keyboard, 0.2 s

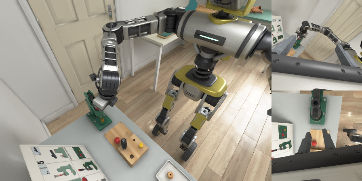R -148 480 377, -29 93 22, 49 -5 87, 31. L 277 171 184, -86 7 50, 43 -41 80, 110. Camera 700, 0 71 71, 100 1 0

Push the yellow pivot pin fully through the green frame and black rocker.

R> d16 f10 s11 q8 l2
